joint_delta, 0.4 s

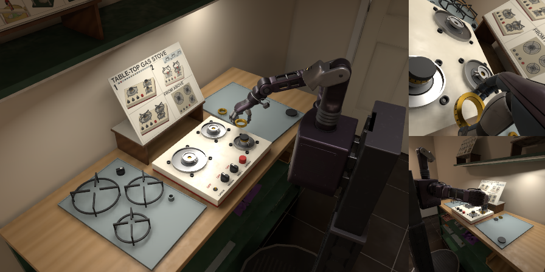R joints 88 85 -103 115 85 -39 -3, 431 -306 897, 0 0 -100, 85 53 0, 51, tips 13 7 105, 21 70 105, 5 70 105, -8 34 50, -18 33 44. Torso joints 638. Base. Camera -11 914 1873, 35 -69 -64, -89 -46 0

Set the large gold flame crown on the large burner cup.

R511344511526366461725486t501515499i499493499m500493499r500501499l500501499 T503 B500500500
